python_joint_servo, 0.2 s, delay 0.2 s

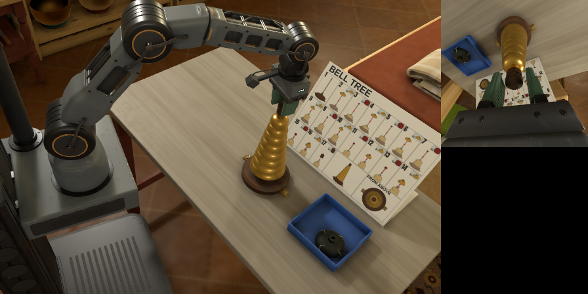R joints 12 31 74 0 75 -15, 576 -109 1037, 1 0 -100, -4 100 0, 39. Torso joints 458. Base. Camera 54 -736 1734, 33 58 -74, 91 -41 8
arm.servo_j([0.209, 0.536, 1.283, 0.004, 1.316, -0.255])
arm.gripper.move(0.039)
torso.move(0.458)
base.move(0.000, 0.000, 0.000)

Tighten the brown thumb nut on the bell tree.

arm.servo_j([0.210, 0.436, 1.266, 0.007, 1.440, -0.259])
arm.gripper.move(0.060)
